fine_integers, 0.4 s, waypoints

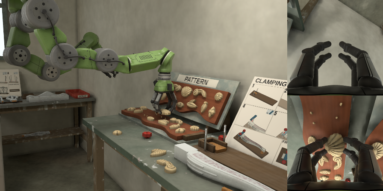R 634 -186 72, 0 0 -100, 100 0 0, 38, tips 19 -26 146, 18 28 146, -18 29 146, -18 -30 146. L 586 300 205, 59 12 -80, -37 92 -13, 19, tips 19 17 147, 18 -18 147, -18 -18 147, -18 17 147. Base. Camera -111 -1268 371, 50 85 -17, 87 -50 2
63388,-18642,7166,22202,22169,32,3787,1897,-2558,14600,1842,2829,14613,-1842,2909,14622,-1842,-3036,14621,58631,29956,20503,-5231,24358,-88,1939,1875,1750,14708,1842,-1789,14664,-1842,-1754,14683,-1842,1744,14665,0,0,0

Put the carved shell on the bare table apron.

63183,-18556,5855,22572,21820,13,2317,1871,-1255,14165,1842,902,14046,-1842,799,13969,-1842,-913,14049,58610,29960,20516,-5227,24355,-77,1961,1903,1824,14752,1842,-1756,14654,-1842,-1715,14674,-1842,1706,14657,10,-2,0
